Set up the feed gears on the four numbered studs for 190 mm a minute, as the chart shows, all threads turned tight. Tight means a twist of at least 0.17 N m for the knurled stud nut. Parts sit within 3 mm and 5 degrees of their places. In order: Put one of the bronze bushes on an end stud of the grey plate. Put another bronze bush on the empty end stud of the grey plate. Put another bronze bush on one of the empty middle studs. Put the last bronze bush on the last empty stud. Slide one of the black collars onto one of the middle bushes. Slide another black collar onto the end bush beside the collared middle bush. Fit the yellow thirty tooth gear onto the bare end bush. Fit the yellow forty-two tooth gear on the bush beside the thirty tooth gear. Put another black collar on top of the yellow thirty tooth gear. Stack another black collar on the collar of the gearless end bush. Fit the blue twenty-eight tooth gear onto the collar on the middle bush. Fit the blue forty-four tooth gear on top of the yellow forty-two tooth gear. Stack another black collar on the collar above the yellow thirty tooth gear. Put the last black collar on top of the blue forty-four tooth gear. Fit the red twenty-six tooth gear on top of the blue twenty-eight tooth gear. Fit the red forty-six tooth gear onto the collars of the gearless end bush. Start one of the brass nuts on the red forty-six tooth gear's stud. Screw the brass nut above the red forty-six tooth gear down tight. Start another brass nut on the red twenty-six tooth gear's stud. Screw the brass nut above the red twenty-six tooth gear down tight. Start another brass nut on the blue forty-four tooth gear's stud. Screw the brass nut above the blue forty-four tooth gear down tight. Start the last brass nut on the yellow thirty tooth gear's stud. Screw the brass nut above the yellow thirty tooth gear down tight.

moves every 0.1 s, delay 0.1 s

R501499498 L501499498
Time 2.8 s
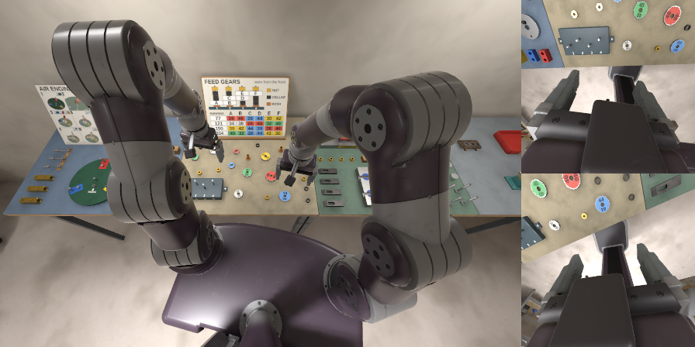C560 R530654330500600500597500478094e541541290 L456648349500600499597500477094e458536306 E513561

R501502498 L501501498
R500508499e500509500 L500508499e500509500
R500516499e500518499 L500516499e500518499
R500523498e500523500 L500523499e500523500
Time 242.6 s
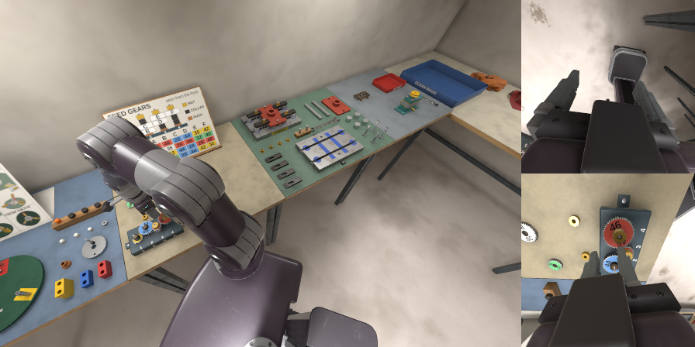C554 R400680335500600500575500434032e436567313 L380649196501600500531500595094e423537195 E428554

R498506522501446500504
R498508521501446501500
R498509521500446501505
R498511520500446500500
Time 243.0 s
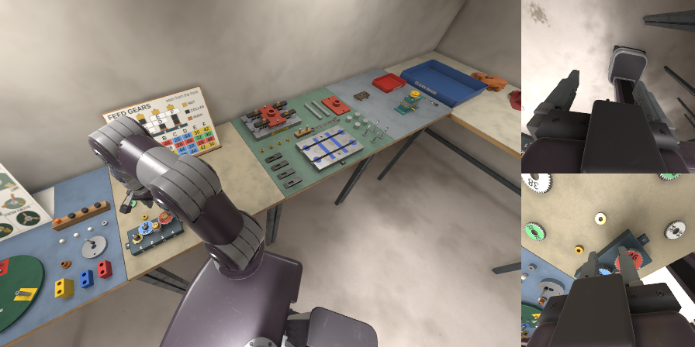C554 R399683344500600500600500507038e435571318 L380649196501600500531500595094e423537195 E428554

R499512519501445500500
R499514517501445500500
R499515515501446501500
R499514510500446501500
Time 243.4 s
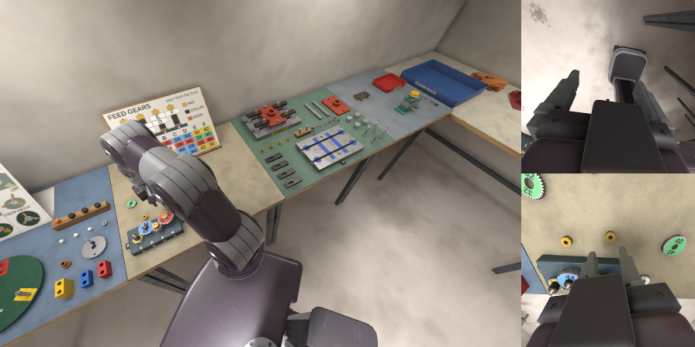C554 R398689352500600500565500576038e434578324 L380649196501600500531500595094e423537195 E428554

R500511506501449500500
R501506502501468500500
R501502500501488500500
hold
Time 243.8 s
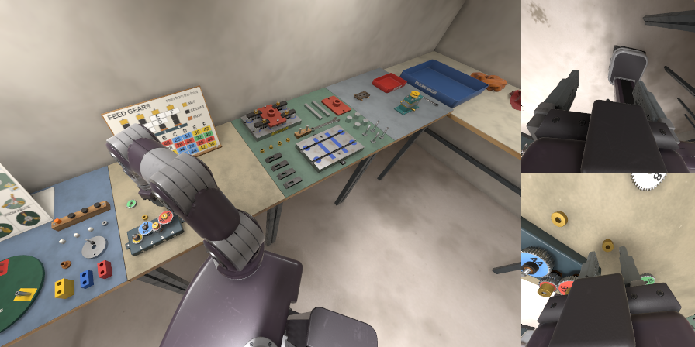C554 R398693354500600500513500599038e433583326 L380649196501600500531500595094e423537194 E428554

R500498499500500500500
hold
hold
R501515500
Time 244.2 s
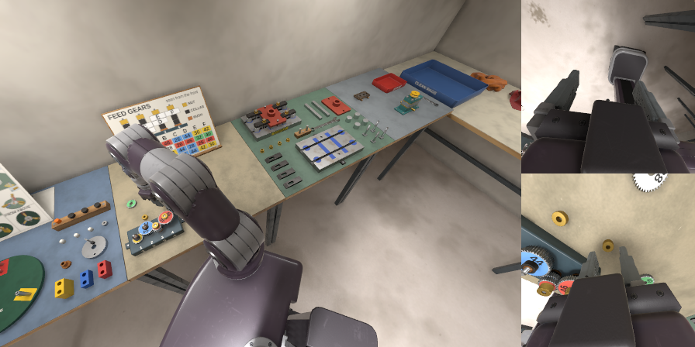C554 R398693354500600500513500599038e433583326 L380649196501600500531500595094e423537195 E428554

R501528499
R501526499
R501514499500500501500
R501505500
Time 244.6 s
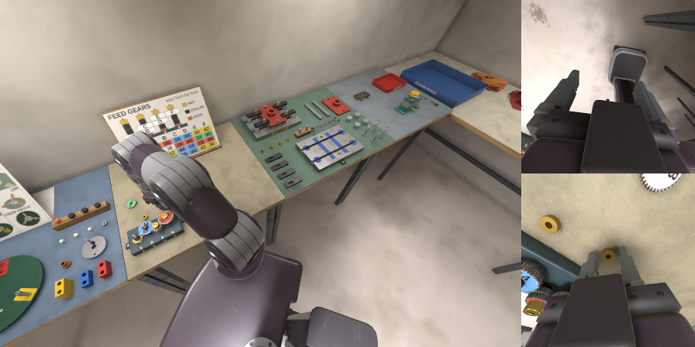C554 R398702354501600500513500599038e431590327 L380649196501600500531500595094e423537194 E428554

hold
hold
R501500499500500500462
hold
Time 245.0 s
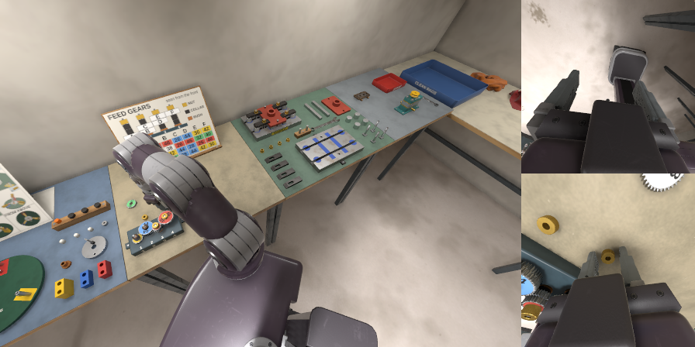C554 R398703354500600500513500599038e431591328 L380649196501600500531500595094e423537195 E428554

hold
hold
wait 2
R496494494500476500500
R491488488500452500500
